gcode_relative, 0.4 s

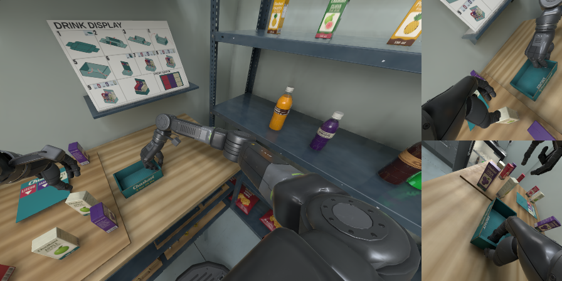R 547 -71 30, -1 -1 -100, -10 100 0, 3, tips 16 31 124, 24 48 125, 6 49 125, -10 43 56, -22 42 51. L 500 160 182, 0 0 -100, -97 22 0, 31, tips 15 -24 124, 23 -70 125, 6 -70 125, -10 -41 65, -21 -39 60. Base. Head -34 40. Camera 78 -47 549, 62 -43 -66, -56 -83 2

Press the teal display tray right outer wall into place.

T1 G91 G1 X0.7 Y-2.8 Z44.2 A0.0 B0.0 C0.0 S8.9
T1 M100 (thumb) -0.2 -6.9 1.2
T1 M100 (index) 0.6 6.6 1.6
T1 M100 (middle) 0.4 5.5 0.6
T2 G91 G1 X0.0 Y0.0 Z0.0 A0.0 B0.0 C0.0 S31.0
